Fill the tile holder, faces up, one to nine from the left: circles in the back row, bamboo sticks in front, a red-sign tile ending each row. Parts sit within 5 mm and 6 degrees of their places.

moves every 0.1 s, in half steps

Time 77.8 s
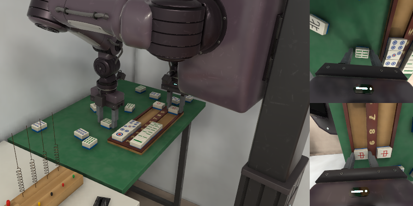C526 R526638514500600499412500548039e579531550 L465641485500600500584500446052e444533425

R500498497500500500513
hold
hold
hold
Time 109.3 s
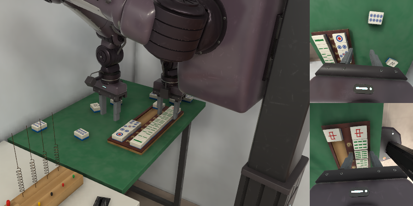C526 R518636499500600500588500452052e565538548 L468630479500600500422500563052e445516423

R506466503
R506478506
hold
hold
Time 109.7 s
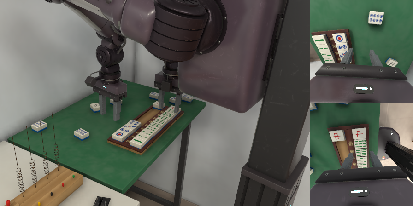C526 R519631500500600500588500452052e568536549 L468630479500600500422500563052e445516423

hold
R501498499 B500500497
B499501488
B498502474
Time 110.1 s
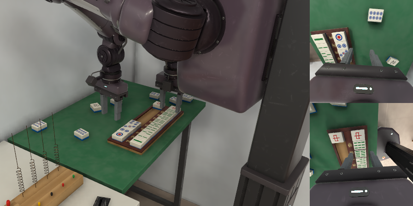C526 R520631501500600500587500450052e570536548 L469630480500600500423500564052e445516425

B497503460
B497504448
B497504439
B496505433
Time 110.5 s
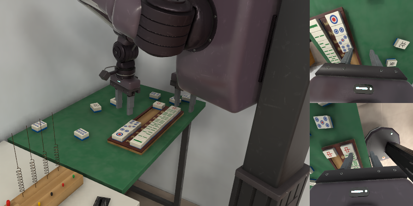C526 R536631504500600500577500436052e589536543 L481630493500600500436500577052e447516440

B495505430
B495505429
B496505432
B496505438
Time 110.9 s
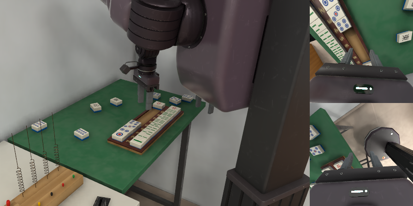C526 R554631504500600500561500421052e615536530 L499630504500600500454500589052e454516460

B497504447
B498503459
B498502472
B499501485
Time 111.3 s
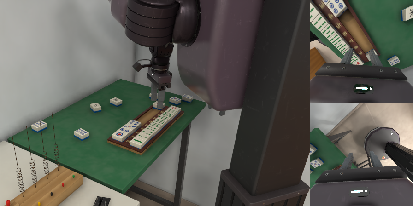C526 R564631502500600500552500414052e629536520 L509630509500600500464500593052e460516472

hold
hold
hold
hold
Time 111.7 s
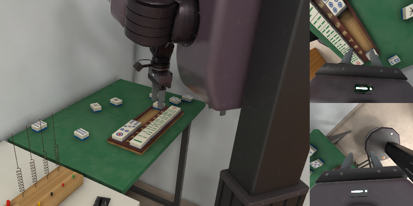C526 R564631502500600500551500414052e630536519 L509630509500600500464500593052e461516473

hold
L510496511500494500500
L522494528500486500500
L534496547500476500500
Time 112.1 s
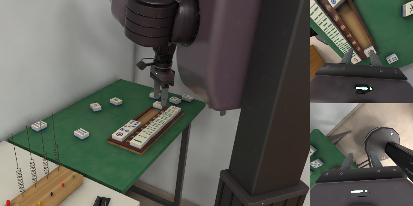C526 R564631502500600500551500414052e630536519 L512629514500600500457500590052e463517474

L545498562500468500500
L551498570502464500500
L552502572502464500500
L550512568500466500500
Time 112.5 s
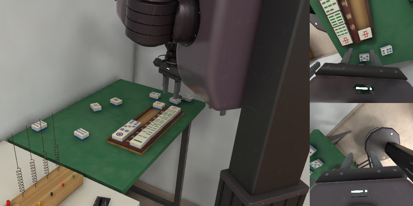C526 R564631502500600500551500414052e630536519 L523630530500600499434500575052e477523481

L544522558500470500500
L531520542502478500500
L518512527502486500500
L507504512
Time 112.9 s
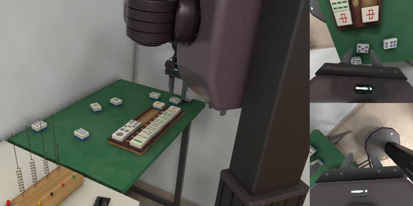C526 R564631502500600500551500414052e630536519 L530634538500600499424501565052e491530484

hold
hold
L499500498502500500500
hold
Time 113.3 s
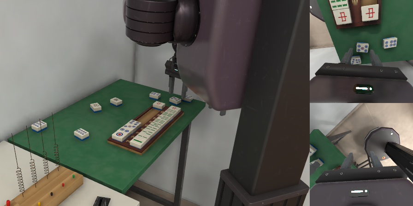C526 R564631502500600500551500414052e630536519 L530634539500600500424500565052e491531484

L499498496
hold
hold
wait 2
L493498496
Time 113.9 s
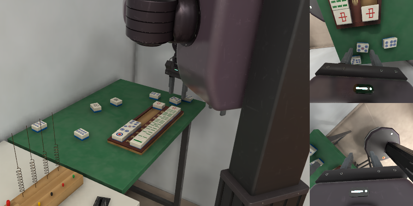C526 R564631502500600500551500414052e630536519 L530634539500600500424500565052e491531484

L489500495500498500500
L491508496
L497518495
L499522498
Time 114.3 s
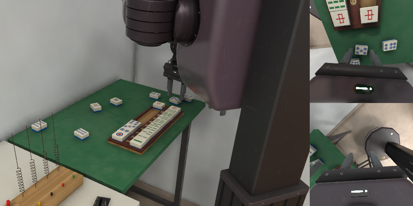C526 R564631502500600500551500414052e630536519 L528637539500600500423500564052e490532484

L499522498
L501516496e506526499
L499510496
L497504497
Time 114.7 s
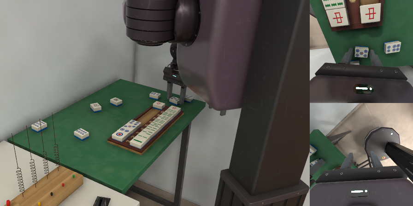C526 R564631502500600500551500414052e630536519 L528640539500600500423500564052e491536484

hold
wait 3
L499498498500500500478
hold
L499500496
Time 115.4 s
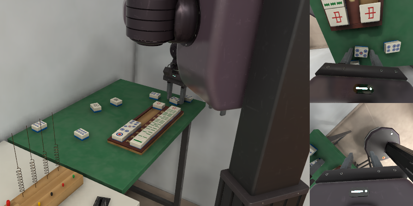C526 R564631502500600500551500414052e630536519 L528640539499600500423500564045e491536484

hold
hold
hold
L499484498
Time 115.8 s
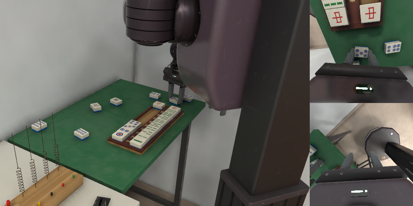C526 R564631502500600500551500414052e630536519 L529640539499600500423500564039e491536484

L499458498
L494448490500490498500
L488458481500472500500
L480472471500450500500
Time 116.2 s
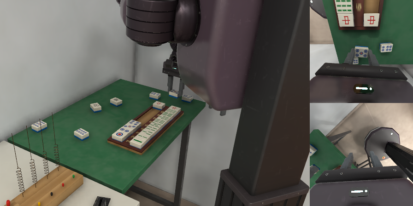C526 R564631502500600500551500414052e630536519 L527631536500600500414500552039e486531483

L473480458500428500500
L465488450500412500500
L462494445500402500500e437506481
L462498445500398500500e445494481
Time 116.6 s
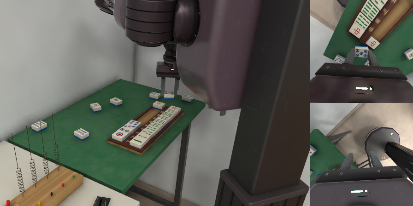C526 R564631502500600500551500414052e630536519 L519629526500600500401500485039e471532479

L464498444500398500500e447494479
L464498444498398500500e448498477
L462498445498398500500e451498474
R490494506500498500500 L462498445500398500500e449508471
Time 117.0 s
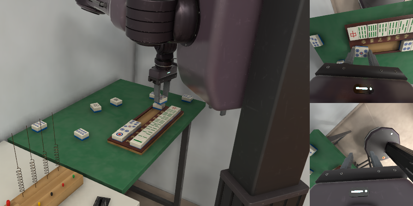C526 R564631502500600500552500414052e630536519 L511628514500600500441500419039e459531473

R473488518500492500500e470476511 L462500444500398500500e448516467
R454488536500486500500e451470517 L460500443500398500500e453506466
R433492554500480500500e436482519 L460498445500398500500e457498465
R421496563500474500500e426492517 L462502445498398500500e456508461
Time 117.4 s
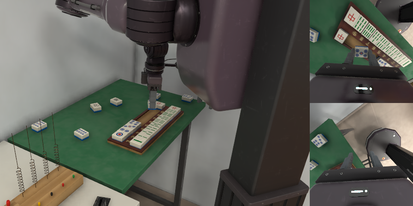C526 R552629512500600499562499422052e621531522 L503629502500600500516500401039e448532465

R413498570502472500500e418494515 L464506446498398500500e457506459
R410498573502472500500 L466508446500402500500e464496462
R410498575500472500500 L470506454500412500500e468500463
R410498575500472500500 L476506461498430500500
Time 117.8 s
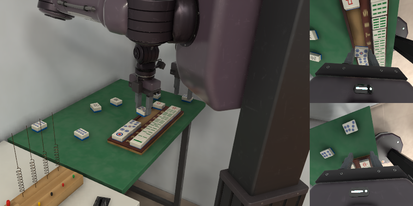C526 R532629529501600499578499437052e601530524 L495630491500600500576500435039e439533456

R412498573501472502500 L482506471500450500500
R417506570501472502500 L490502483500470500500
R427518565502476500500 L498500493500488500500
R442522552502480500500
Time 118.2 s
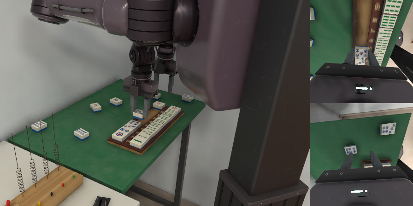C526 R515631543500600499588499452052e580532521 L493631488500600500587500451039e436535452

R460520536502486500500
R479512520502492500500
R494504507
hold
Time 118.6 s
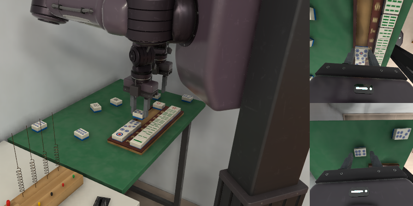C526 R509634548500600500591499459052e570535517 L493631488500600500587500451039e436535452

L504498499
hold
hold
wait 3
R507498498 L504498499
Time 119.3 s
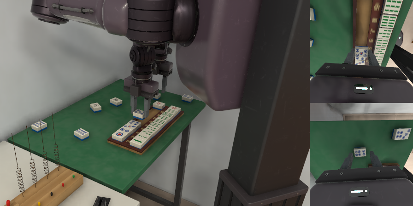C526 R509634548500600500591500459052e570535517 L493631488500600500587500451039e436535452

hold
hold
R504498499
hold
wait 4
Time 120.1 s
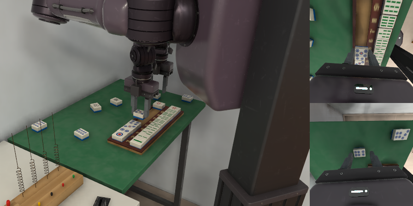C526 R509634548500600500591500459052e571535517 L494631489500600500587500451039e436535452

R495498495 L500506500
R491500496 L496514499
R495508497 L499524498
R499516496 L500530498
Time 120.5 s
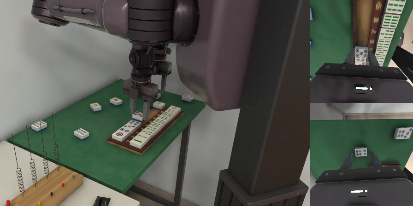C526 R508635548500600500591500459052e569536516 L493635489500600500587500451039e436536452

R503522497 L499524496
R504522499 L498512491
R502516499
R503512497
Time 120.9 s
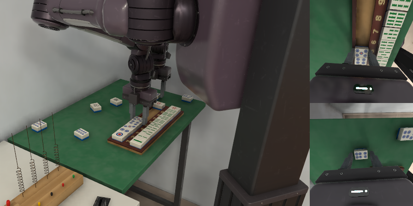C526 R508640548500600500591500459052e567539515 L492638488501600500587500451039e436538451

hold
hold
L501500496
hold
hold
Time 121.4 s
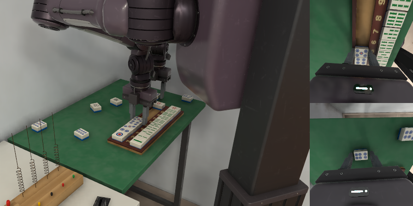C526 R508640548500600500591500459052e567539515 L492638488501600500587500451039e436538451

R503498497500500502478 L501500496500500502514
L501500496500500502513
hold
L501500494498500500500
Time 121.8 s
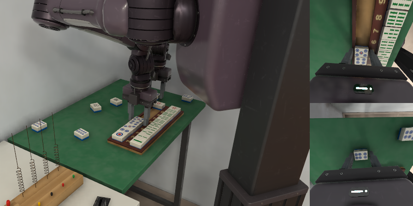C526 R508640548500600500591500459041e568539515 L492639488500600500587500451052e436538452

hold
R502498499 L502498500
R502494499 L502494500
R502472499 L502476499
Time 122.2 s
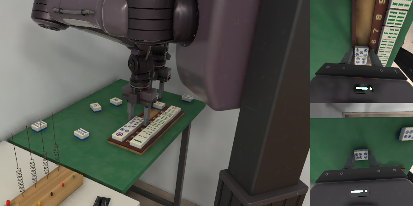C526 R507639548500600500591500459039e568539515 L492638488500600499587499451052e436538451

R503448497500496500500 L500458498500498500500
R504452484500480500500 L484456496502490500500
R499468471500460500500 L465464492500480500500e479478468
R494476457500436500500 L441478490500468500500e472484452
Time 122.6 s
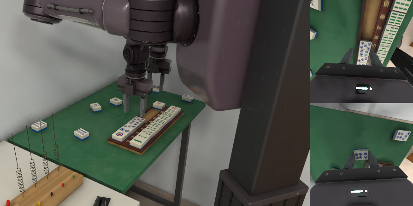C526 R507631545499600500597501474039e571532517 L488630487501600500591500459052e433534447

R492482449500416500500 L421492487500458500500e469490439
R490490440500402500500 L409498484500452500500
R489496434500396500500 L405498483500450500500
R489498434500394500500 L403498485500448502500
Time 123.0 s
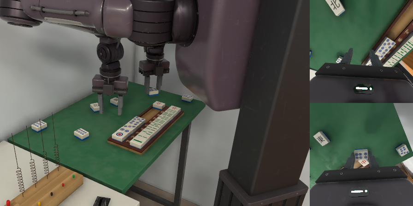C526 R504629530500600500584500554039e570525517 L466629483501600500600499498052e426532430

R491498436500394500500 L403500485500448502500
R491498436500394500500 L403500483500448500500
R489498434500394500500 L403498483500448500500
R489498436500394500500e474482481 L405498485500450502500
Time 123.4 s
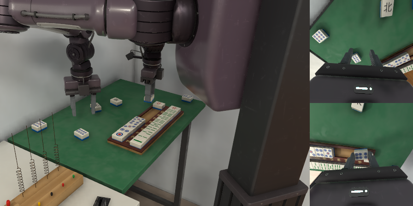C526 R501629516500600500518500598039e565518513 L443629480501600500593499538052e423533416

R491500436500394500500e479498487 L405498485500450502500
R491502436498394501500e482506489 L405498483500448500500
R490506438498396500500e483514492 L405500485500448500500
R489506442500404500500e480520491 L413512485500454502500
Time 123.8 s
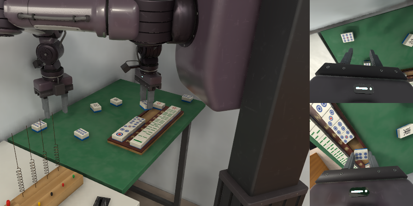C526 R498630502500600500441501581039e561518511 L422630477501600500571499571052e422533408

R492508447500418500500e483516492 L425522486500460502500
R495506462500438500500e484510490 L445520491500470502500
R498504475500458500500e487512493 L465514493501480502500
R501500488500478500500 L484504496502490500500
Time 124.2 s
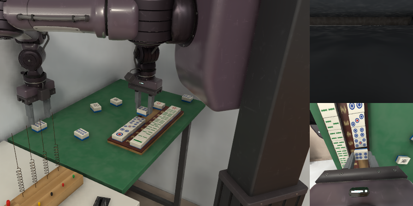C526 R497631495501600500413501549039e558521509 L410634475500600500555500584052e423534408

hold
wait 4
L502498499
L504498499
R502498499
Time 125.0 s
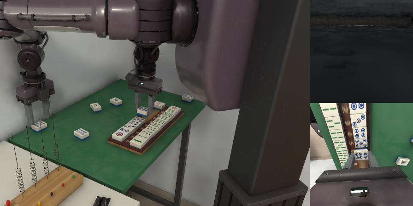C526 R497631495501600500412501548039e558521509 L410634475500600500555499584052e423534408

hold
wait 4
R503506503 L500506498
R503516505e501524504 L499516496
R501526502e501538506 L501522496
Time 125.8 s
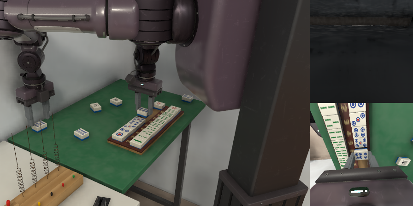C526 R497632495501600500412501548039e558523509 L410635475500600500555499584052e423535408

R502530499e496534501 L502522499
R501522496 L502516500
R498512493 L502512499
R499504494
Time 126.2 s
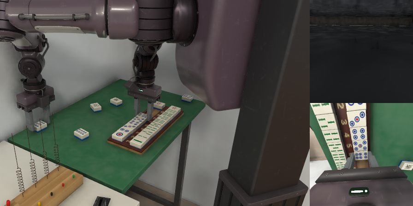C526 R497638495501600500412501548039e557528509 L410640475500600500555500584052e423536410

hold
R501500494500498502500
hold
hold
R502498499500500500500
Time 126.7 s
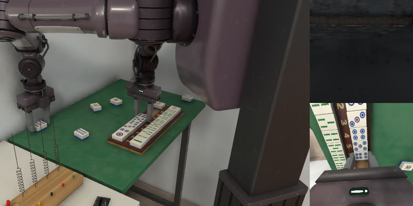C526 R496638495501600500412500548039e557528509 L410640475500600500555499584052e423536410

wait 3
R502498499500500500514 L502498499500500500478
R502498499500500500513
hold
hold
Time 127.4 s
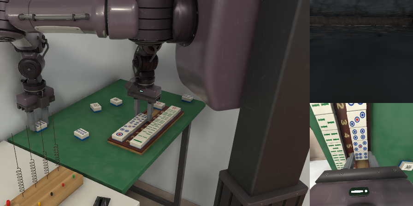C526 R496638495501600500412501548047e557528509 L410640475501600500555499584039e423536410

hold
hold
R502492499 L502488499
R503472497500500502500 L502462499
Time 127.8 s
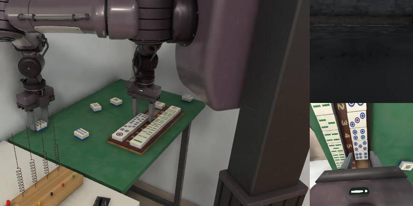C526 R496637495501600500412500548052e557528509 L410639474501600500555500584039e423535410

R506458501500508502500 L510444502500504502500
R518462512500526500500 L530446511500512500500
R528472527500548500500 L557462520500522500500
R541482543500572500500 L583480532500534500500
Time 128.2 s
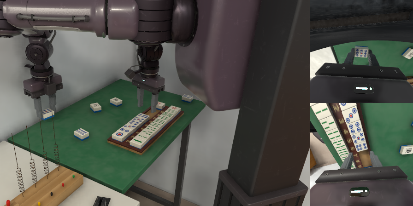C526 R500629499500600500429500570052e563524513 L418629478500600501565499576039e422533408

R551490553500590500500 L604494539498544500500
R556496557500600500500 L615498544498550500500e504496561
R558498559500606500500 L619498545500552500500e508494570
R558498559500608500500 L619498545500552500500
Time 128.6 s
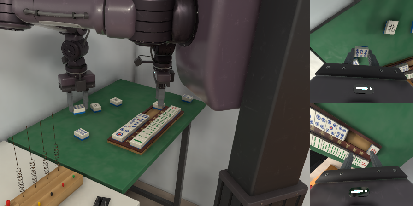C526 R511629511500600500489500599052e577528520 L440629487500600500587500550039e423533421

R558498559500608500500 L619498545500552500500
R558500559500608500500 L619498545500552500500
R559500562500608500500e552500513 L619498545502552500500e537502595
R559500562500608500500e548494507 L619498545500552498500e545500595
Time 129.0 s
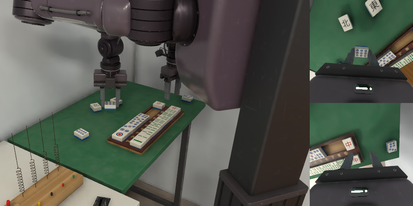C526 R525629527500600500574500567052e592531524 L470629499500600500600500507039e429534440

R558498559500608500500e550508506 L619498545500552498500e555502596
R558504559500608500500e549520504 L619498545500550500500e566504594
R556508559502604500500e537506501 L615500544502548500500e570502587
R551518552500594500500e524506502 L606506540500546500500
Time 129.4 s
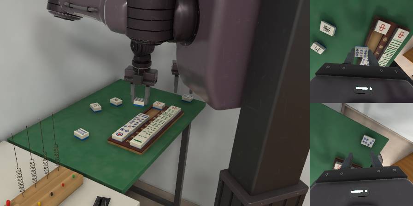C526 R537631540500600500600500493052e603532524 L495629509500600500595500468039e443534460

R543520543500578500500 L585510531500538500500
R530516530500558500500 L561508521500526498500
R517508516502536499500 L536506513502516499500
R507502506502516499500 L516502504
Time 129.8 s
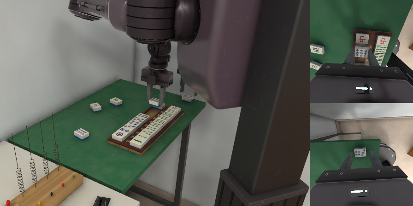C526 R543634546500600500590500456052e607536524 L507631514500600500588500452039e454535470

L502498499500502500500
hold
R499498498500498500500
hold
